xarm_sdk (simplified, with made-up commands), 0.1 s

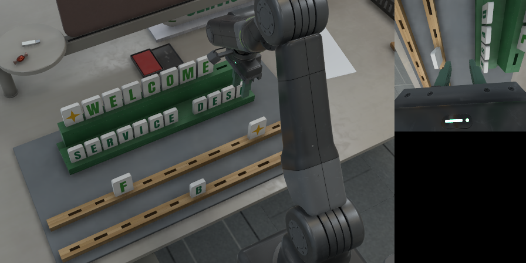R 557 -100 164, 0 0 -100, 100 1 0, 36. Base. Camera -278 451 1223, 56 -28 -78, -45 -89 0
arm.set_servo_cartesian([557.0, -99.8, 163.6, 180.0, -0.1, 90.8])
arm.set_gripper_position(278)
base.move(0.0, 0.0, 0.0)

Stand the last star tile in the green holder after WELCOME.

arm.set_servo_cartesian([514.9, -109.8, 139.9, 180.1, -0.1, 90.9])
base.move(0.0, 0.1, 0.0)
